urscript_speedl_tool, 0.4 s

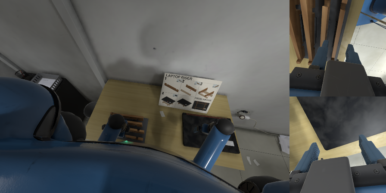R 382 721 153, 6 99 9, 96 -4 -29, 94. L -132 722 156, 0 100 0, -17 0 -99, 42. Base. Camera 1632, 0 86 51, 100 0 0

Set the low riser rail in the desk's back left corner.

speedl(in_tool([-0.003, 0.000, 0.026, 0.00, 0.00, 0.00]), a=5) # right
rq_move(0) # right
speedl(in_tool([0.000, 0.000, 0.025, 0.00, 0.00, 0.00]), a=5) # left
rq_move(140) # left
set_base([0.000, 0.000, 0.000])
